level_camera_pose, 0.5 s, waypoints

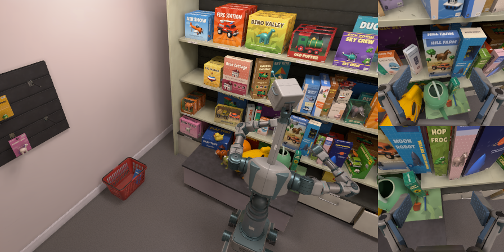R 1031 1289 1424, 45 65 61, 81 -1 -58, 96. L 822 1075 1562, 63 41 67, 73 0 -68, 96. Base. Camera 2153, 0 59 81, 100 0 0
R758822606545565561581499442096 L706769640563541567573500432096 B500500500

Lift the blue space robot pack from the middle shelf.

L705769641563541566573500431096 B494416500
